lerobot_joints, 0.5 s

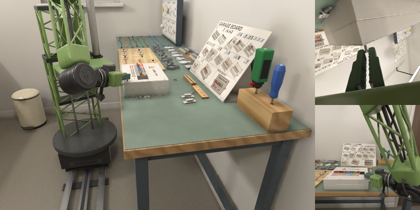R joints 15 47 102 54 95 -156, 766 10 89, -32 92 -22, -94 -33 -1, 8. Torso joints 558. Base. Camera 1517 -392 377, -72 53 -45, 59 81 0
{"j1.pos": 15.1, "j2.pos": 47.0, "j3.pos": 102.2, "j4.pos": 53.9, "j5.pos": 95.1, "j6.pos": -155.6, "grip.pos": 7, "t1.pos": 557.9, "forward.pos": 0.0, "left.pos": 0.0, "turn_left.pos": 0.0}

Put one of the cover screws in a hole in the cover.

{"j1.pos": 15.0, "j2.pos": 46.8, "j3.pos": 102.0, "j4.pos": 53.6, "j5.pos": 95.4, "j6.pos": -155.3, "grip.pos": 0, "t1.pos": 557.4, "forward.pos": 0.0, "left.pos": 0.0, "turn_left.pos": 0.0}
